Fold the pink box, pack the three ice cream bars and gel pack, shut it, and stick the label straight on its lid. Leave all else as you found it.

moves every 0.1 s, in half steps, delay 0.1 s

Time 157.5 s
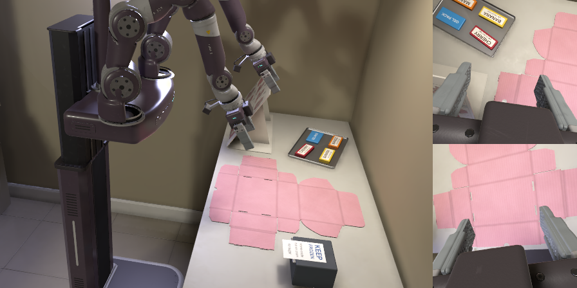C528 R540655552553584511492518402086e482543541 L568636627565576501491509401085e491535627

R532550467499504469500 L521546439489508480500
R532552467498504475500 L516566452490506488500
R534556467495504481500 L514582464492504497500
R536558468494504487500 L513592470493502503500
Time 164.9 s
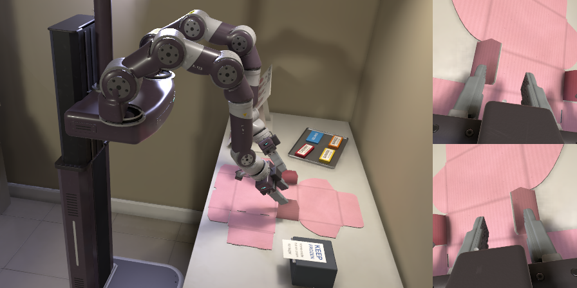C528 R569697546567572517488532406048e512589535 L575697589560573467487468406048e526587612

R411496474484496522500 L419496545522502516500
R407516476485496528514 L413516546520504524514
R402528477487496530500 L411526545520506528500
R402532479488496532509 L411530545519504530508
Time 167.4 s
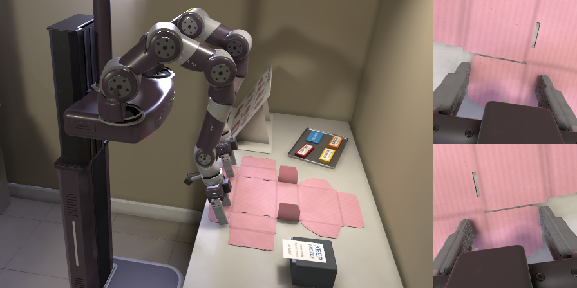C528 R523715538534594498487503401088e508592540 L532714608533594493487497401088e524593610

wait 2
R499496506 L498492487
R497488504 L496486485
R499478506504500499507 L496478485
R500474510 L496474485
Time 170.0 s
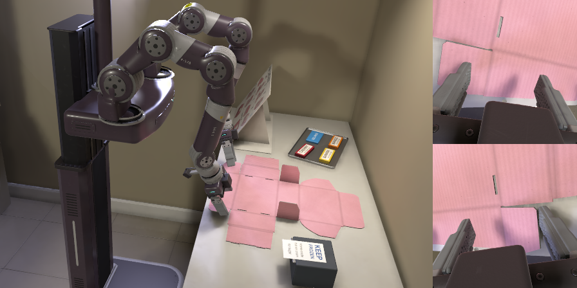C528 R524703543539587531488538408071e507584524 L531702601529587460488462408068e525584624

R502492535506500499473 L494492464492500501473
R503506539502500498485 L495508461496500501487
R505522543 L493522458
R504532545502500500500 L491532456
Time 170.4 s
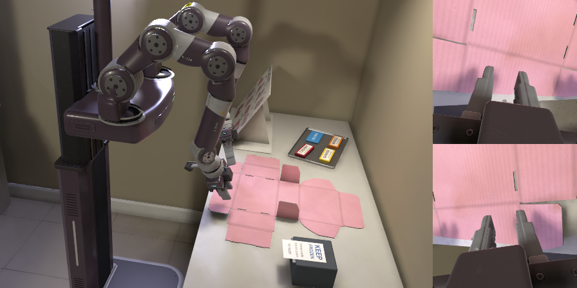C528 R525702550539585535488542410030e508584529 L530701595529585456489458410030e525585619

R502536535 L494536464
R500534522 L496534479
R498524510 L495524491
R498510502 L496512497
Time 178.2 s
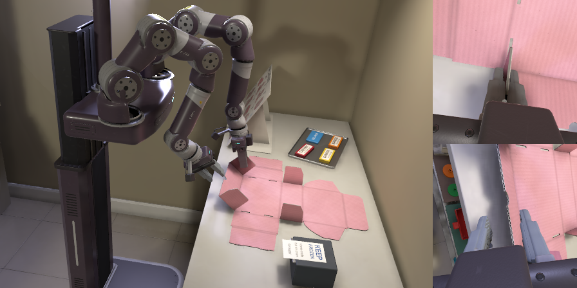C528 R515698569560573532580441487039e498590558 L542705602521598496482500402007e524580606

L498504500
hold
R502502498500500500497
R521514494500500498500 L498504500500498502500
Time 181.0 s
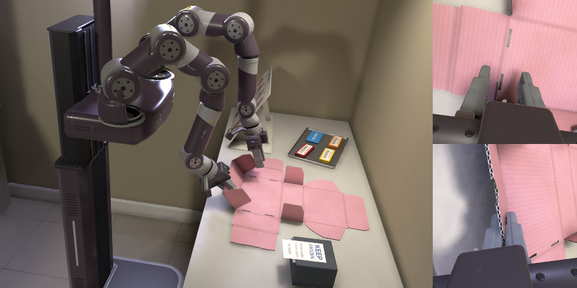C528 R530709566561572532579440486007e504601551 L560699598535594494483500402043e524578606

R498494500507500540500 L594500484496500477500
R498496500507500540500 L594506484496500479500
R498496500507500540500 L590514483497500483497
R498496500507500542500 L590522483498500487500
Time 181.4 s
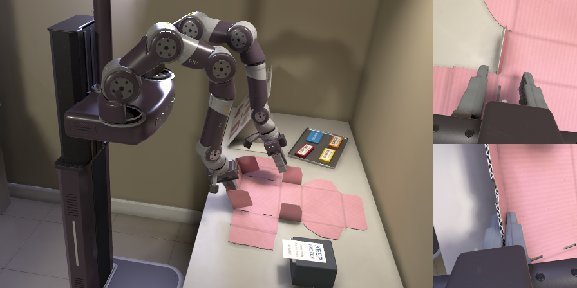C528 R530708566539585536592465484007e508591546 L580700594548587491482500402043e527585606

R500496500507500542500 L567520487
R498498498507500540500 L529508495
R496500497505500531500
R496500497504500515500 L496498499500500498500
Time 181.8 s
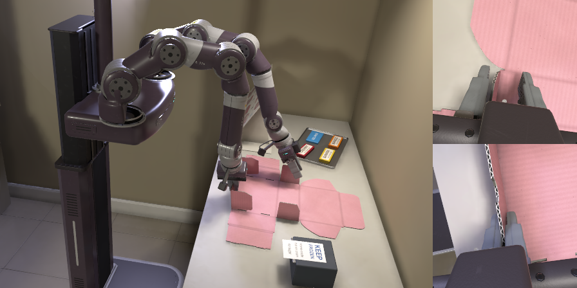C528 R531708566513590540598493483007e513587542 L592704592551585491482500402040e530594606

R496500497501500504500
hold
hold
L506510503500500500492
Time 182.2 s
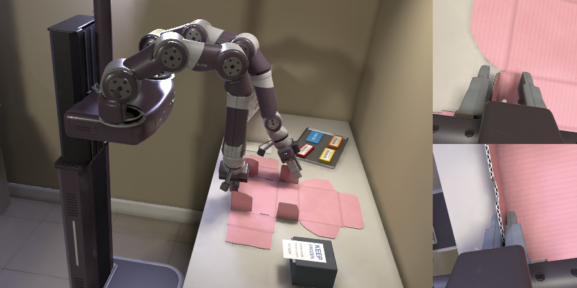C528 R531708566510591541598497483007e515587541 L592704592552585491482500402040e530594606

L510520504500500500484
L512522502500498500500
R496498501 L512520500
L506510501
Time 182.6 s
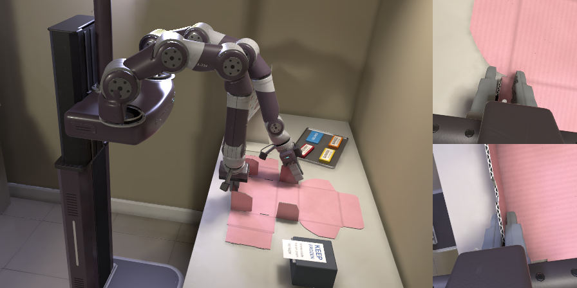C528 R531708566510591541598497483007e515587541 L595708592552585491483500401024e531599606

hold
L498496500
L498498500500500498483
hold
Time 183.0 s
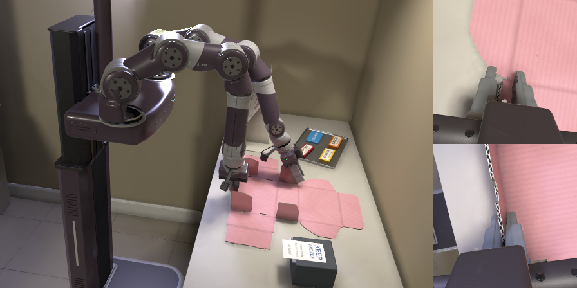C528 R531708566510591541598497483007e515587541 L595709592552585491483500401024e531601607

hold
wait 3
L496496501
L481486503
L467476504498500500500
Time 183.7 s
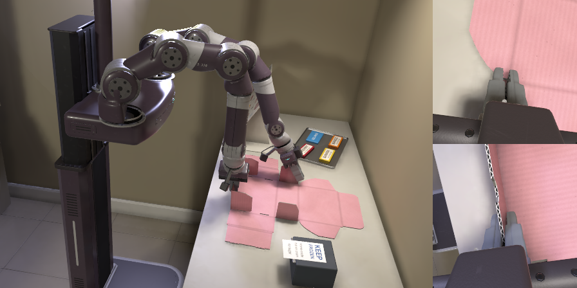C528 R531708566510590541598497483007e515587541 L595709592553585491483500401007e531601606

L457474505498500500500
L452478506500500500500
L450484506500500498500
L448490505498500498500
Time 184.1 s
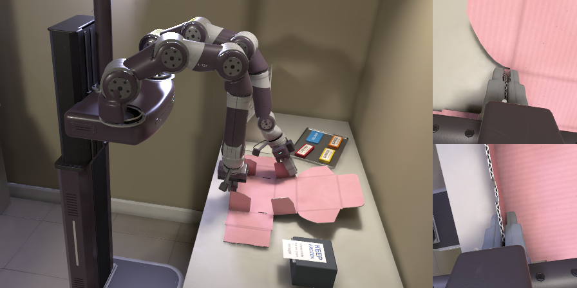C528 R530708566509591541599498484007e515587540 L587703594555583491484501401008e529593607

L446494505498502498500
L446498505498502498500
L446504505499502496500
L446508505499502494500
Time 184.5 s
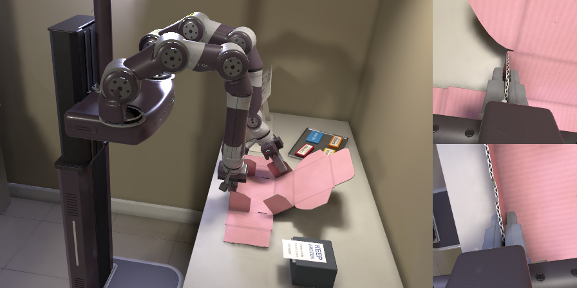C528 R529708566508591541599498484007e516587540 L578702596559580491484500401008e527589606

L448514505497502493500
L453516504497502493500
L467512502499502496500
L482506501
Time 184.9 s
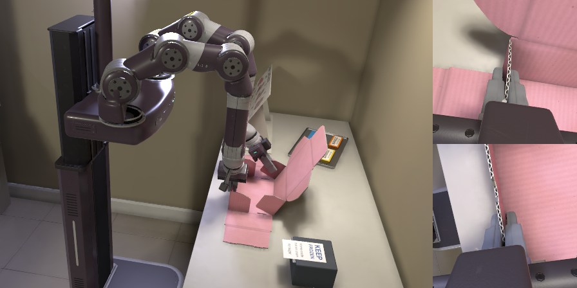C528 R529708566508591541599499484007e516587540 L569705597564576489484500401008e525593605

hold
hold
hold
hold
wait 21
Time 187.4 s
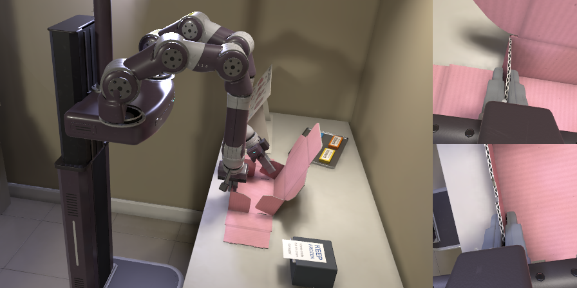C528 R530708566508591541599499484007e516587540 L569705597564576489484500401008e525593605

hold
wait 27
L486504500501500506500
L477510502503498509500
L473512501502498511500
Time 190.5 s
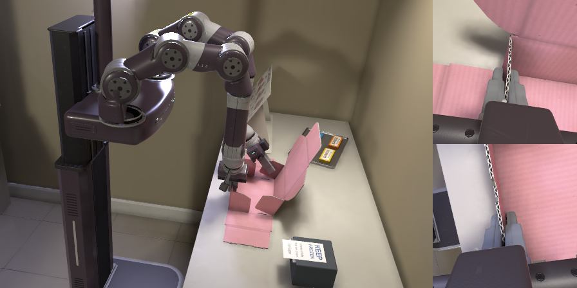C528 R530708566508591541599499484007e516587540 L568706597563577490485500401008e525593605

L473512501502500513500
L475512502502502513500
L477510502502502511500
L484508501
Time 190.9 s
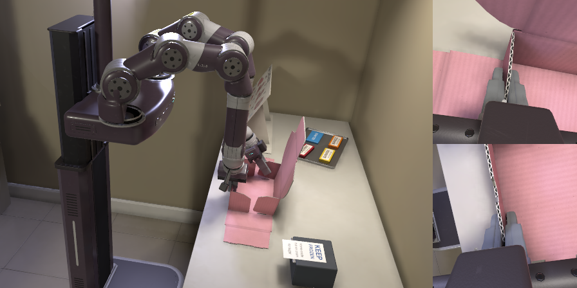C528 R529708566508591541599499484007e516587540 L564708598558581491486500401008e525593605

hold
hold
hold
L492502499501502508500
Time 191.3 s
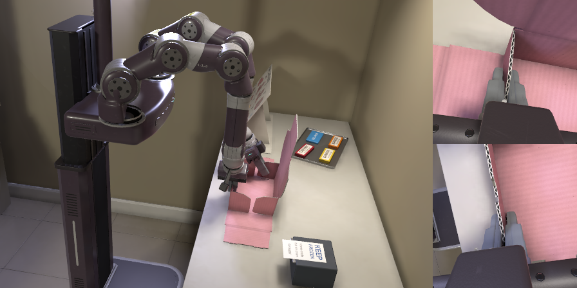C528 R529708566508591541599499484007e516587540 L563709598556582492486500401007e525593604

L492502499502502513500
L500502500501500504500
L506502499499500494500
L502502498498502489500
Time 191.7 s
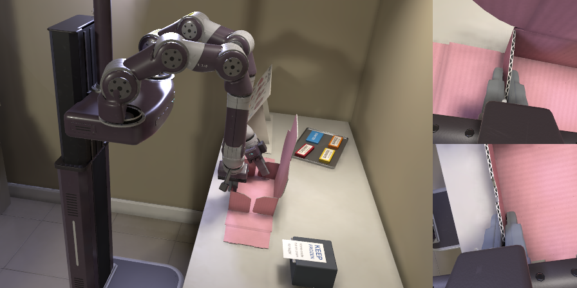C528 R530708566509591541599498484007e516587541 L564709598554584492486500401007e525593605

L498504500498502487500
L496510501500500490500
R504498501500502498523 L496516501499500492500
L494516501499500494500
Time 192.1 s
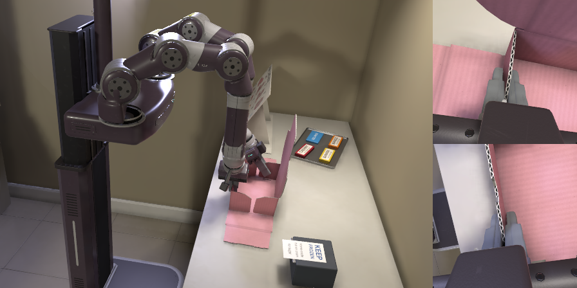C528 R530708566509591541599498483007e516587541 L565709597561579491486500401008e525595604

R502498500
L491518503
R498492500
R498462500500498498500
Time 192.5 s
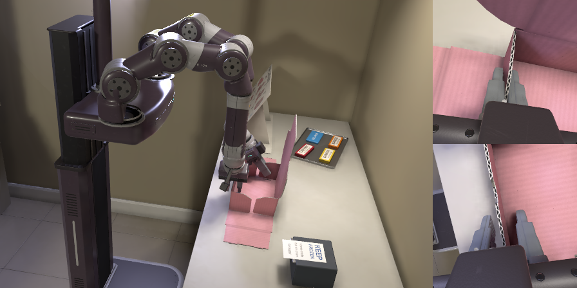C528 R531708566510591541598497482030e516587541 L565709597562578491485500401007e525596604

R498434498
R497430491502504500500
R499444484504516503494
R503462468507532505500
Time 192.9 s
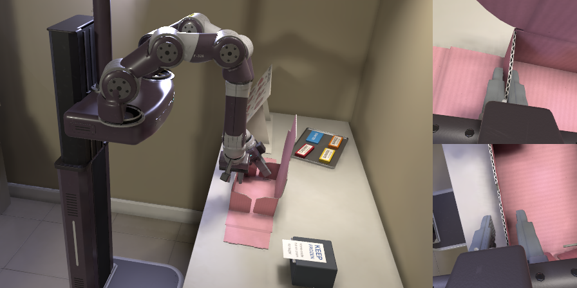C528 R530695564512590542598497480029e512574538 L565709597562578491485500401007e525596604

R506478456509544508497
R509488451510552510500
R509492451512554512495
R507492450512556512500
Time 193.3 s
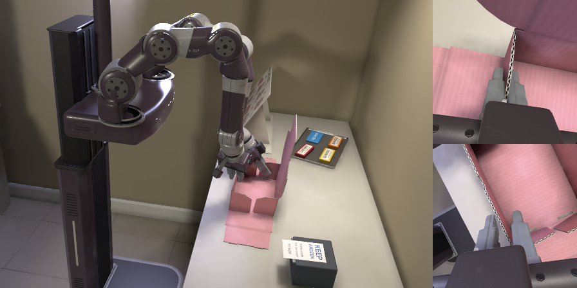C528 R532691556519588542588504452021e511571531 L565709597562578491485500401007e525596604

R507492450512556512496
R509492451510556512500
R509492449510556512497
R507492448510554510500
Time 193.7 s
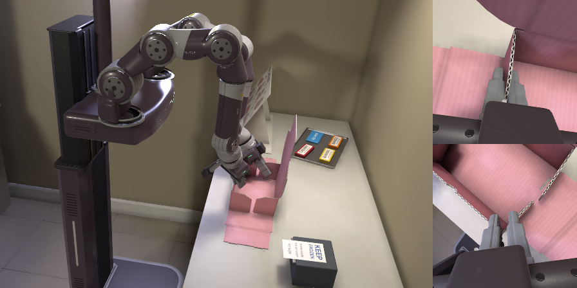C528 R533690545529587540559517421012e509571523 L565709597562578491485500401007e525596604

R507492450510554510500
R507492450512554512500
R509492449510554512492
R512498445508548510500
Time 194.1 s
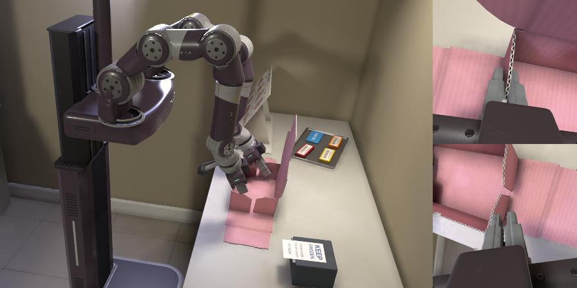C528 R535688534537586534520528406007e507569515 L565709597562578491485500401007e525596604

R515506440505540505500
R518516430500528502500
R522524423496518499500
R525530417493510495500
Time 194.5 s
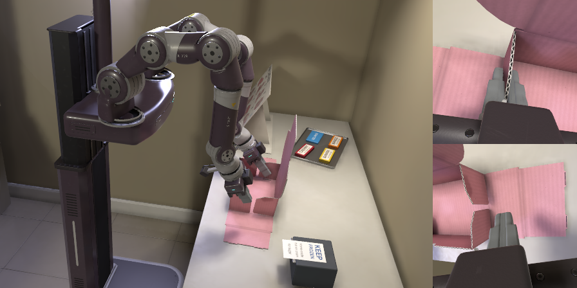C528 R538690520542587525490532406000e506571508 L565709597562578491485500401007e525596604

R525536415491504494500
R524540419491502494500
R523542427491502494500
R514552454
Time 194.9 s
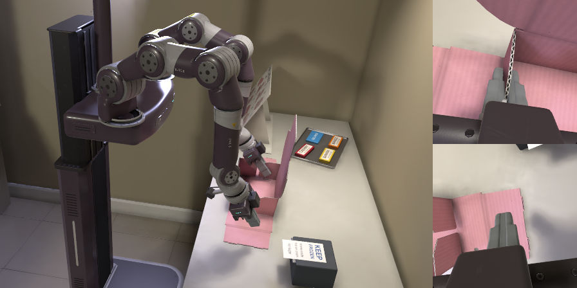C528 R545699500547586519485528405000e506582494 L565709597562578491485500401007e525596604

R505558481494500497500
R503538496
hold
hold
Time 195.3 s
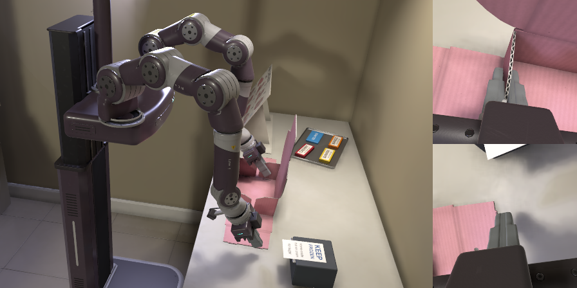C528 R546709495548586517486526405000e506591492 L565709597562578491486500401007e525596604

hold
hold
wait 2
R501498504
hold
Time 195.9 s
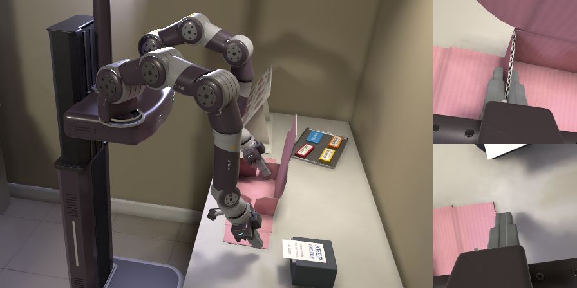C528 R546709495548586516486526404000e506591493 L565709597562578491486500401007e525596604

hold
hold
L489518504501500506500
L487518504502500513500
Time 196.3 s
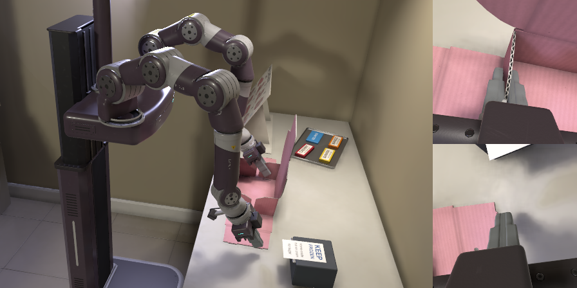C528 R546709495548586516486526404000e507591493 L565709597562578491486500401007e525596604

L485518504502500514500
L485518504502500514500
hold
hold
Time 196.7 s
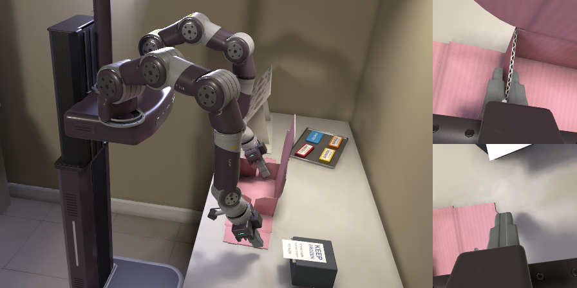C528 R546709496548586516486526404000e507591493 L564710597555583492486500401008e525594604

hold
L493510503499500492500
L497508504497500481500
L500508502496500477500
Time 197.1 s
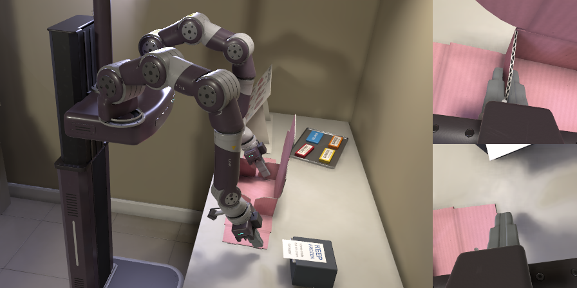C528 R546709495548586516486526404000e507591493 L564710597560580492486500401007e525595604

L502508502496500477500e507538495
L500508502496500485500e507530497
hold
R498500502
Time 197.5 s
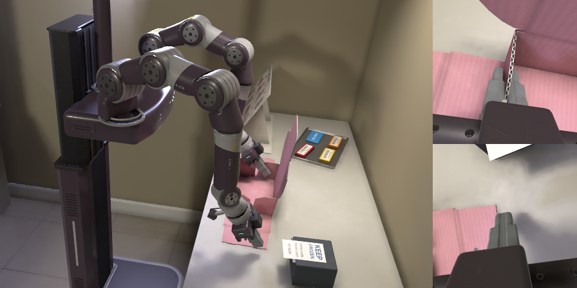C528 R546709495548586516486526404000e507591493 L565709597567573490486500401007e526598603

hold
R497494504
R490464512
R479434525502502500510
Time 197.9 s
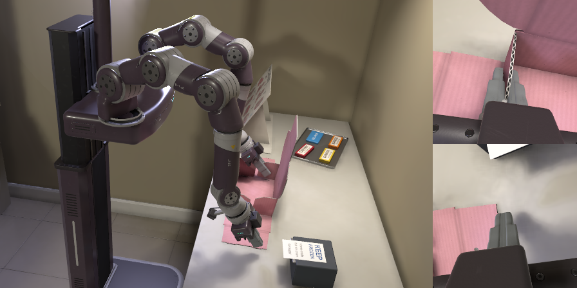C528 R546707496548586516486526404000e507590493 L565709597567573490486500401007e526598603

R473434550506502503508
R471448574507498505509
R471456584509496506500
R470462588509496506514
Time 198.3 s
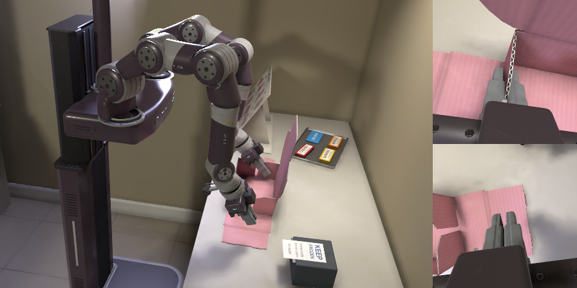C528 R539693510546587520485530406014e505574502 L565709597567573490486500401007e525598603

R472468589507490505500
R477476583504480503500
R483484574500466498500
R487494565497456495504
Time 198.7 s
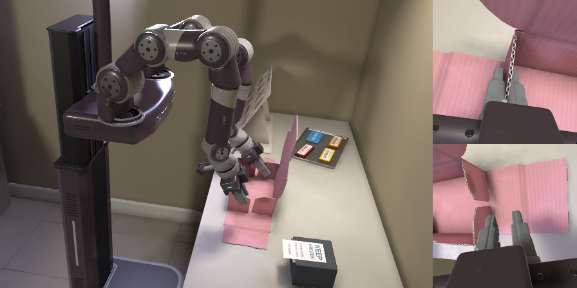C528 R535688526542587526494531405020e506569510 L565709597567573490486500401007e525598603

R490502559493448493500
R492504556492444490500
R492506556492442490500
R493506554492442490504
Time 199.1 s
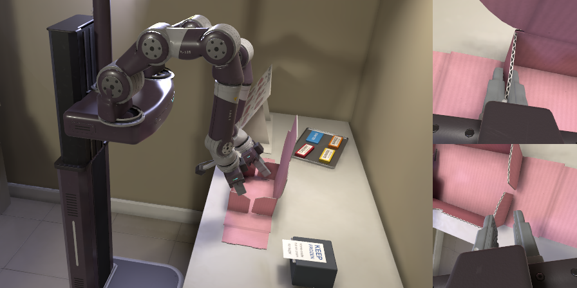C528 R533689538534587536533525409024e507569517 L565709597567573490486500401007e525598603

R491504553490444488500
R491506553490444488500
R493506554490442490500
R493506552492444490504
